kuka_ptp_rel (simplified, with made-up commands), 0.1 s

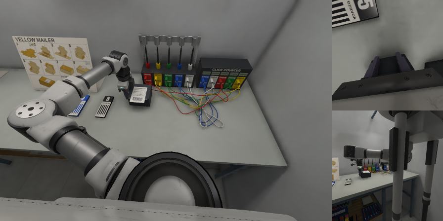R joints -71 95 98 91 88 83 71, 741 257 42, 1 5 -100, 100 0 1, 46. Torso joints 601. Base. Head 4 54. Camera 244 5 583, 59 4 -81, 6 -100 0

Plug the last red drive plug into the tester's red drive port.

PTP_REL {A1 -0.09, A2 0.42, A3 -1.01, A4 -0.14, A5 -0.46, A6 1.03, A7 0.22}
GRIP(45.7)
SET_torso({t1 1.3})
